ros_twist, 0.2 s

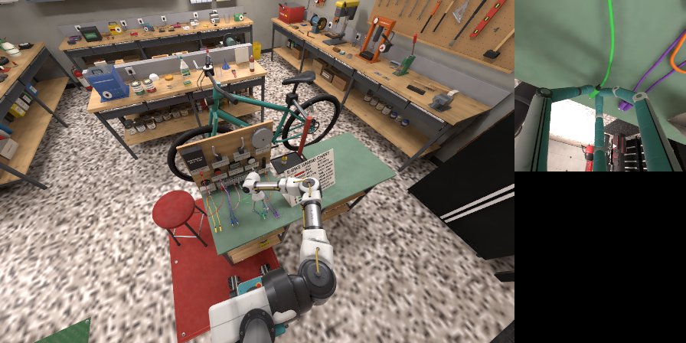R 446 -207 33, -45 -13 -88, 11 -99 9, 5, tips 0 -20 198, 3 1 199, -4 0 200. Base. Camera 12 -28 1165, 57 -17 -80, -30 -95 -1

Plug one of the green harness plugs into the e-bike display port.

twist: {linear: {x: 0.114, y: -0.113, z: -0.008}, angular: {x: 0.02, y: 0.02, z: -0.43}}
gripper: {position: 0.016}
thumb: {thumb_x: 0.000, thumb_y: 0.000, thumb_z: 0.000}
index: {index_x: 0.000, index_y: 0.000, index_z: 0.000}
middle: {middle_x: 0.000, middle_y: 0.000, middle_z: 0.000}
cmd_vel: {linear: {x: 0.000, y: 0.000}, angular: {z: 0.00}}
